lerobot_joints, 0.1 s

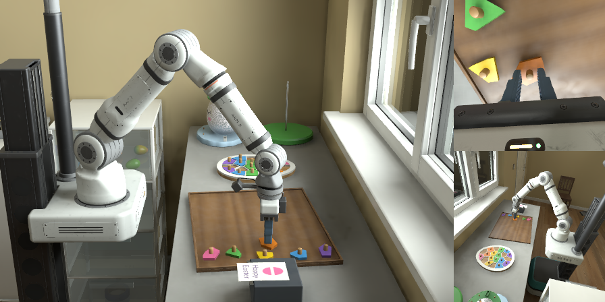R joints 23 36 105 0 39 -19, 545 -207 34, 0 0 -100, 7 100 0, 25. Torso joints 409. Camera 407 -1610 809, 2 94 -35, 100 -2 0
{"j1.pos": 23.2, "j2.pos": 35.8, "j3.pos": 105.2, "j4.pos": 0.1, "j5.pos": 39.1, "j6.pos": -19.1, "grip.pos": 22, "t1.pos": 409.2}

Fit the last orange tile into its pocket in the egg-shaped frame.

{"j1.pos": 23.1, "j2.pos": 36.1, "j3.pos": 105.3, "j4.pos": 0.1, "j5.pos": 38.6, "j6.pos": -19.0, "grip.pos": 22, "t1.pos": 409.2}
